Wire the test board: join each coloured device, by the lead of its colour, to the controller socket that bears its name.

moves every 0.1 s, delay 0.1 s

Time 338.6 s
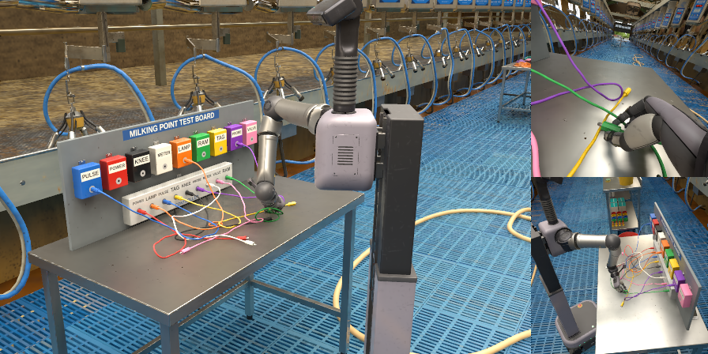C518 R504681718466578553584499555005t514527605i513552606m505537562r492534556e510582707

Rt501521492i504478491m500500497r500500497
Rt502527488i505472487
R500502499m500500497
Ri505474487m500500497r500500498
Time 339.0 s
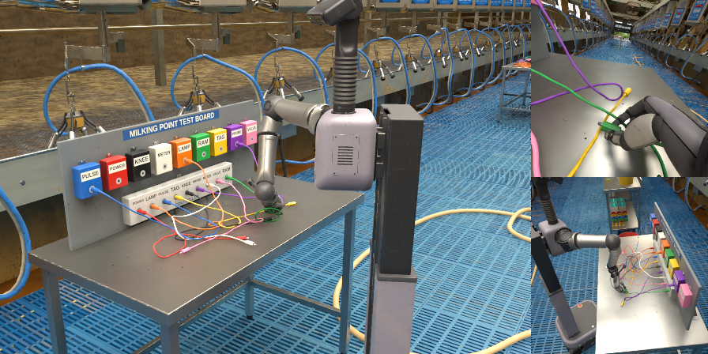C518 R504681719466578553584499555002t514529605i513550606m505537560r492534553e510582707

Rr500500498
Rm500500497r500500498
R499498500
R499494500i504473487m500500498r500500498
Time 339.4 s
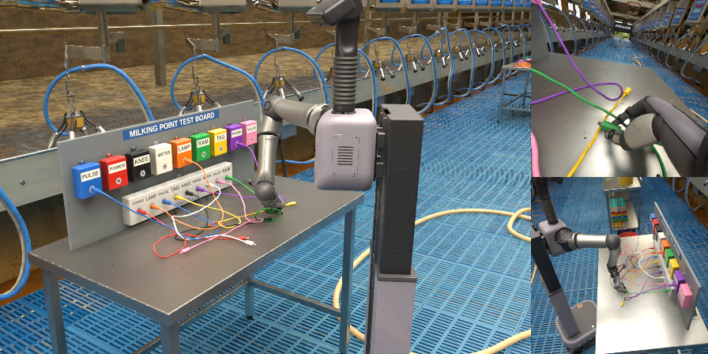C518 R504681718466578553584499555002t514529605i514550606m505537556r492534551e510582707

R499487499m500500498
R500480498t501519493i503480492m500500498r500501498
R501477498t500512496i502486495m500500498r500501498
R501478499m500501498
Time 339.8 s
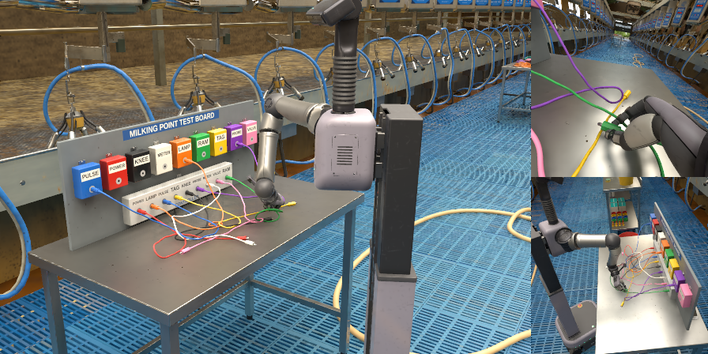C518 R504676718466578553584500555002t514529605i513551606m505537554r492534549e513577709

R500485500t500513496r500501499
R500492500
hold
hold
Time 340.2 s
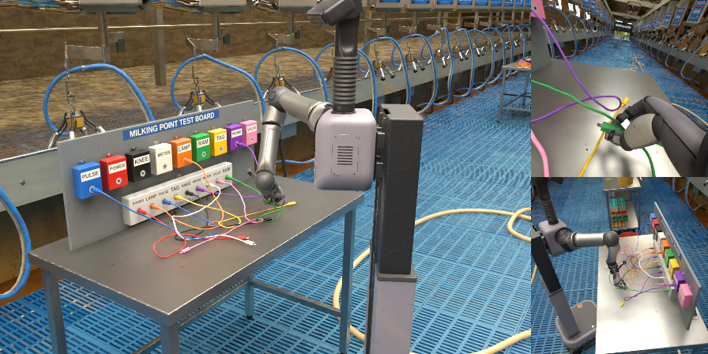C518 R504672719466578553584500555003t513528605i515550606m505538552r492536547e515574709

hold
R500489499500499500500
R499476499500499501500
R497460499500497502500
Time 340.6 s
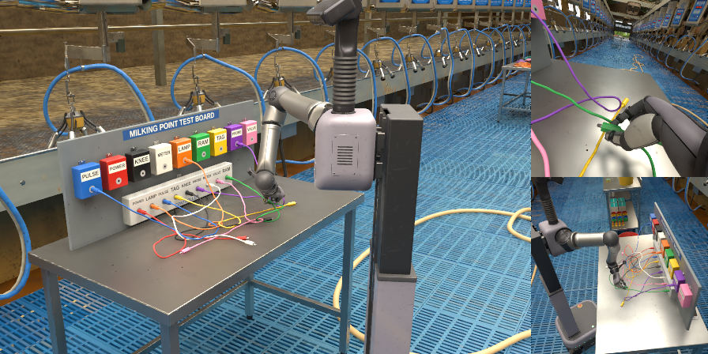C518 R504670719466578552583500555003t513528605i515550606m505538552r492536547e516571710

R493450500499495504500
R481446506498492505500e537457503
R469448512497491505500t501516494i501483493r500501499e537460500
R455457520496490505500t502519493i502481492
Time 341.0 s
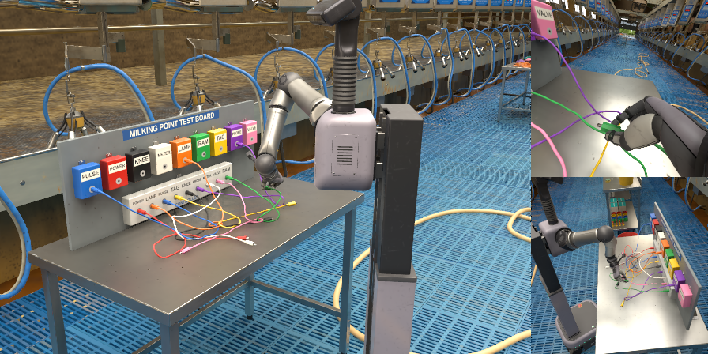C518 R498650720457577547578506562003t512528605i514550606m505538552r492536547e529556711

R446465524496490504500t502521492i503478491
R441471527495491504500t503524490i504477489
R440473528495491504500t504526489i502475488
R440475529495491504500t506527488i503474487
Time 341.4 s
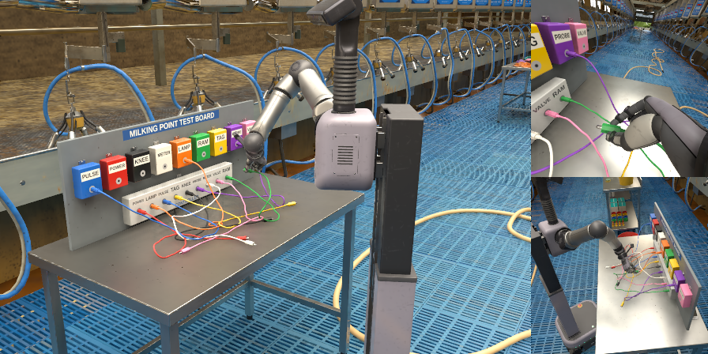C518 R477639730449578537570514570003t510528605i514549606m505538552r492537546e533550710

R441478529496491503500
R444483529496492502500
R448489527497494502500
R459495523
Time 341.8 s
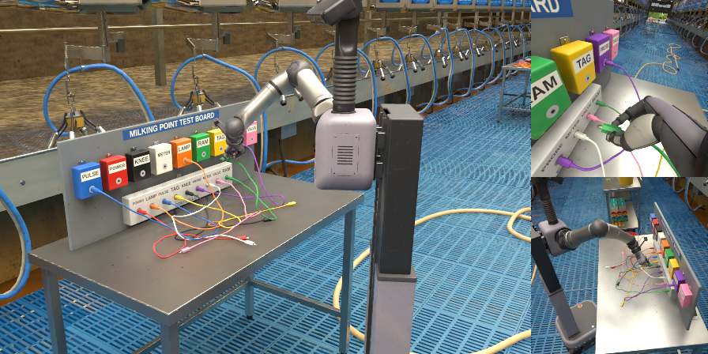C518 R457633740443578527563519575003t511528605i513549606m505538552r492537546e527552709

R470499518
R484501510
hold
Rt506524490i504477490
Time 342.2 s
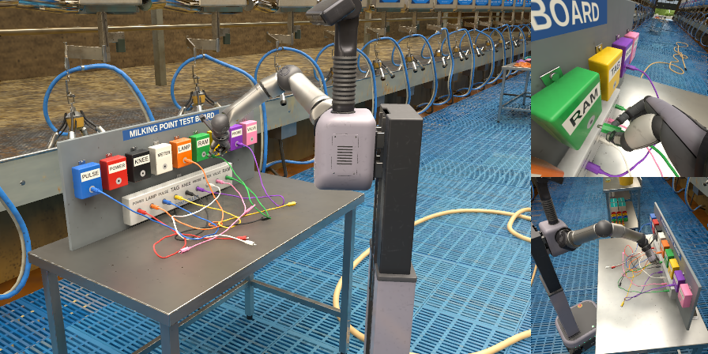C518 R449633745443578526562520576003t511528605i513549606m505538552r492537546e522556707

R501499499t505517494i503484494
Rt504514495i502487495
hold
hold
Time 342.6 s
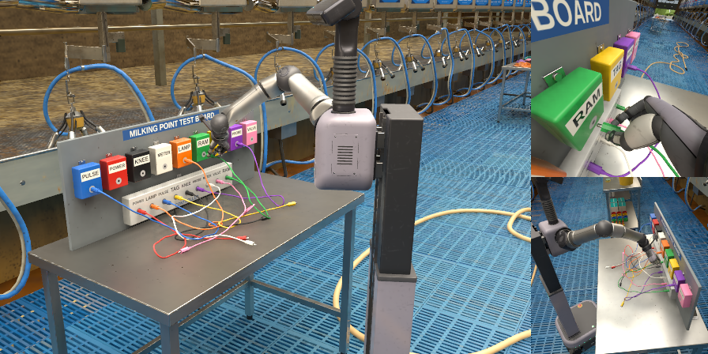C518 R449633745442577526562520576003t512528605i514550606m505538552r492537546e522556707

R500499500500501500500
R498498501500504501500
R496498502501504501500
R495498503501503501500
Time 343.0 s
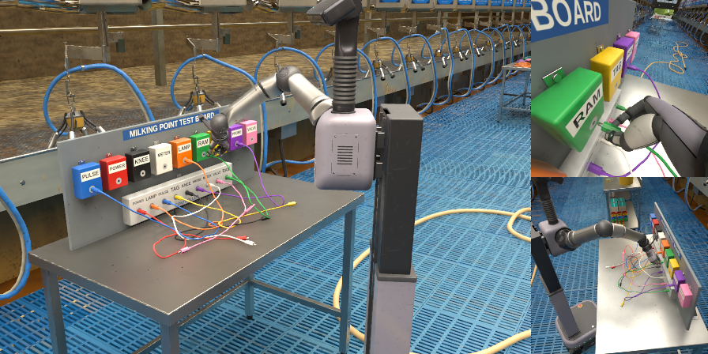C518 R448633746443577528564521574003t513528605i513550606m505538552r492537546e521556707

R495499502
R496498501
R496498501t502515495i503485495
R495498501t502518494i503482493
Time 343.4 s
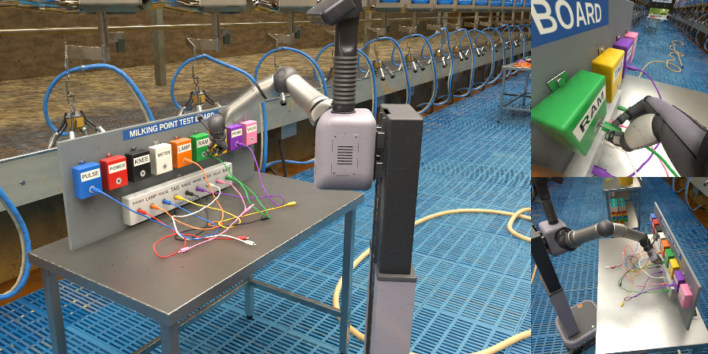C518 R447633747443577529565520573003t512528605i513550606m505538552r492537546e519557706

Rt503520493i503479492
Rt505522492i504477490
Rt506523490i505474488
Rt506525489i503472486
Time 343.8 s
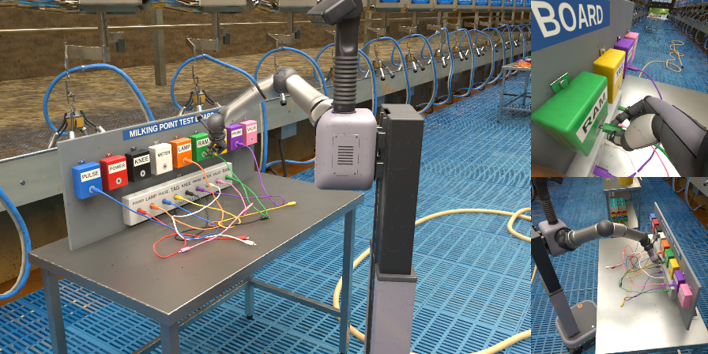C518 R446633747443577529565520573002t510530604i515550606m505538552r492537546e519557706

R498498499t507525489
hold
Rt508527487i506471484
R496498500t508528486i506470483
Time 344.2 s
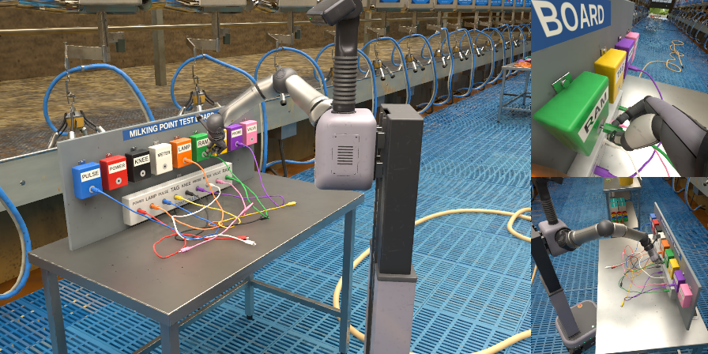C518 R446633747443577529565520573002t510530604i513550606m505538552r492537546e519557706

R494498500t508529486i506469483
R491497501i506470484
R490497501
R490498501
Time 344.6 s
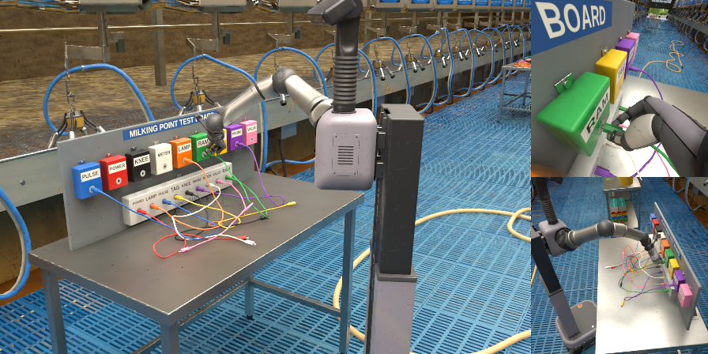C518 R445632748443577530565520573001t509530604i513550606m505538552r492537546e517558705

R490498501
hold
hold
R497499499
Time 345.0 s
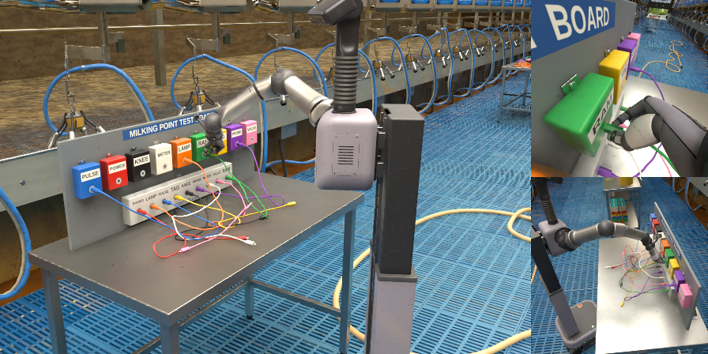C518 R444632748444577530566520573001t509530604i513550606m505538552r492537546e517558705

R500499498
R500499497
hold
hold
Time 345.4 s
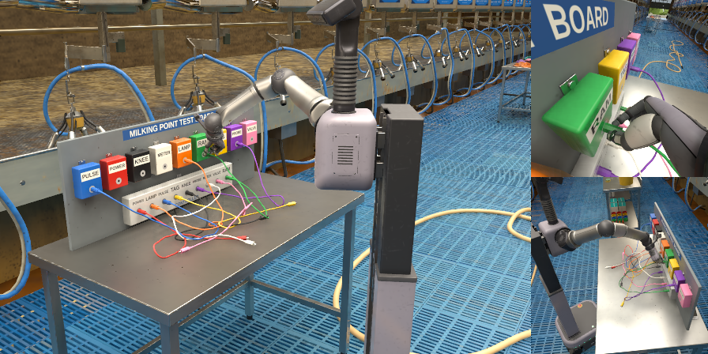C518 R444632748443577530565520573002t511530604i513550606m505538552r492537546e517557706

hold
R499498498t504517494i503482493
Rt500502500i500498500
R500498498t500499500i500501500
R502498497500499500500t500498500i500502500
R508495492500497500500t501496499i500502499
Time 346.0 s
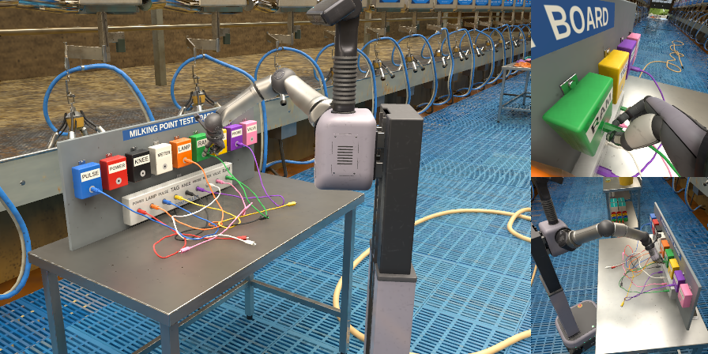C518 R444632747443577529565520573005t511528605i513553607m505538552r492537546e518557706

R515491486501492499500t501493500i500505499m500500502r500499502
R523491475503484498500t501486500i500513498m500499504r500498505
R528495465506475496500t501485500i500515499m500497505r500498505
R529503458508469496500t501489500i500510500m500499506r500498505
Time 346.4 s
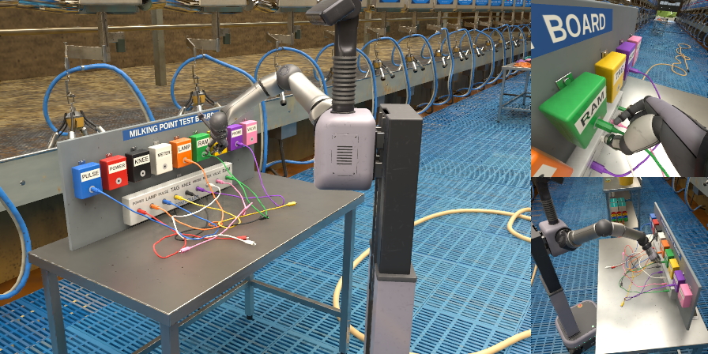C518 R450630742441577524555517582018t512519605i513562605m505537555r492535550e527552708

R527508455510465496500i500503500m500500505r500499504e535491509
R525513454510463497500m500501504r500500503
R524515455511462498500r500500502
R523516455511462499500m500500502e519499504
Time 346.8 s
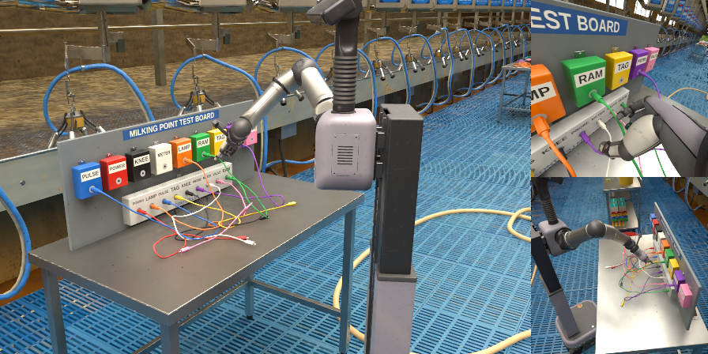C518 R459633726438578506516504599029t512511605i513568605m505536561r492534554e539549711

R522516455512462501500r500500501e508494498
R521516454511462502500e498492494
R520516455510461503500e491494493
R518516455508461504500e487497495
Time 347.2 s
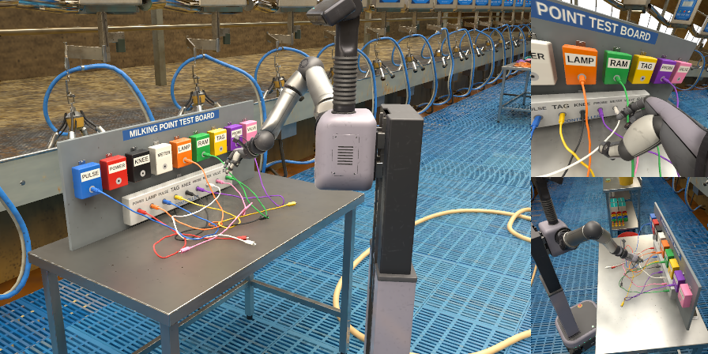C518 R468640707439578486464488592029t512511605i513568605m505536563r492534555e539547710

R517517457506460504500e489504500
R514517458504459503500e495511505
R512517459503459503500e493512506
R510517461501459502500e492514506
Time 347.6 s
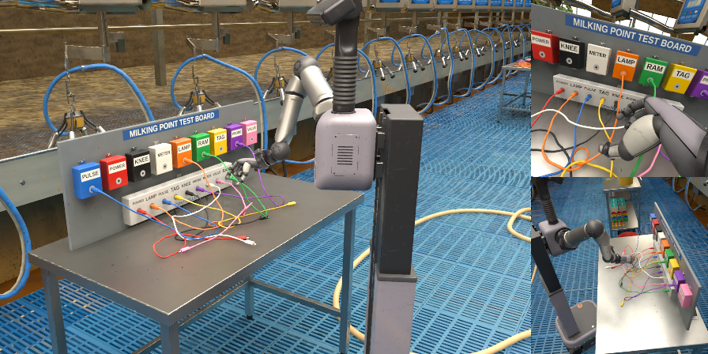C518 R473645693446577465429481568029t512511605i513568605m505536563r492534555e536550710

R508517461500458500500
R504517463499458498500
R502517464499458497500
R500517466500458495500e471513494
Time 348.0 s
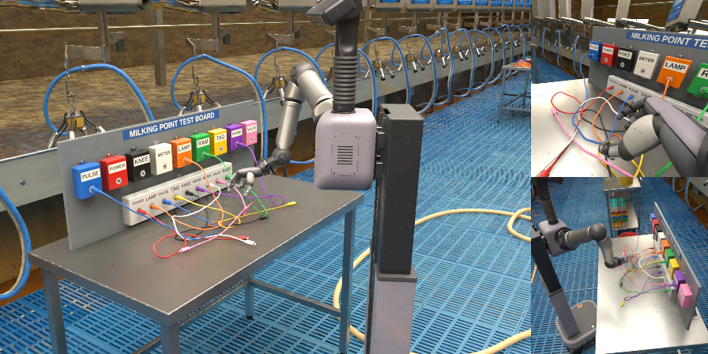C518 R477652679471577443405482524029t512511605i513568605m505536563r492534555e533556712

R499518467501458494500e455510483
R498518466502458493500
R498519464502459492500
R499520463502459492500
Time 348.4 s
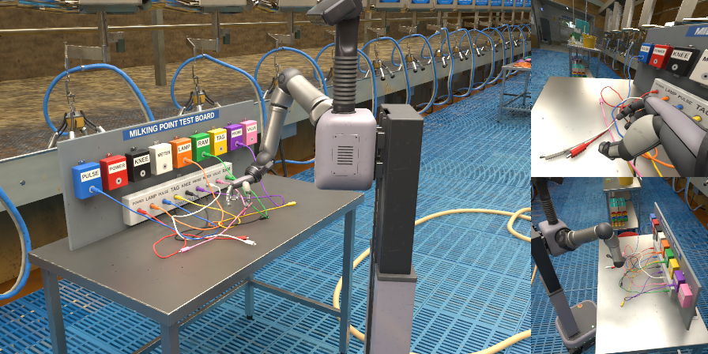C518 R477658667508578438404489473029t512511605i513568605m505536563r492534555e514559704

R500521463503459493500
R501522465503462494500
R503523469503467496500
R504523477502476498500e476523472
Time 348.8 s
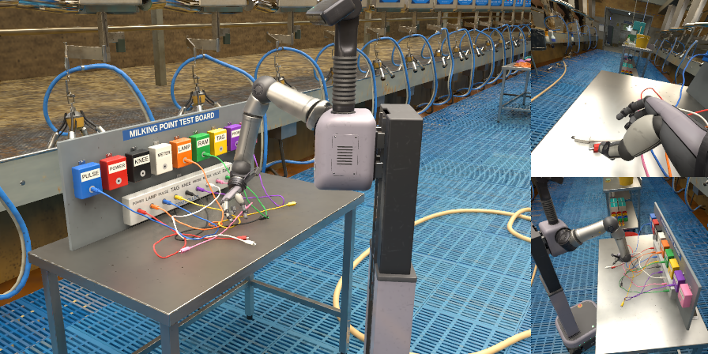C518 R478666655543578454428498431029t512511605i513568605m505536563r492534555e496566686

R505520486501484499500e486520484
R504513493501492500500
R503506497
hold
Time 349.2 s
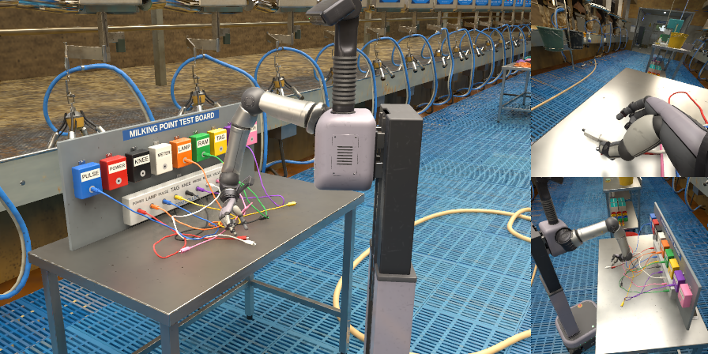C518 R480673651552578464443500418029t512511605i513568605m505536563r492534555e492571682

hold
hold
R503501498500500500500t500509500i500491500
R506503496t500512500i500488500
R509505495t500503500i500496500
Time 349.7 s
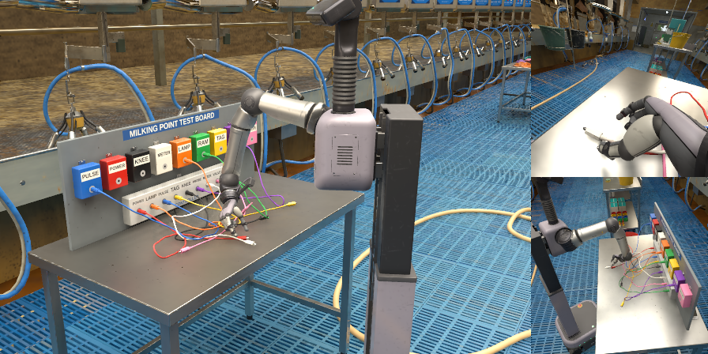C518 R480674651552578464443500418023t512514605i513563605m505536563r492534555e492572682

R510506495t501509499i501492499m500500499r500500499
R510506495t500502500i500497500m500501500r499500500
R509505495499499500500t500504500m500501500r500500501
R509505495t500507499i500493499m500500499r500500499
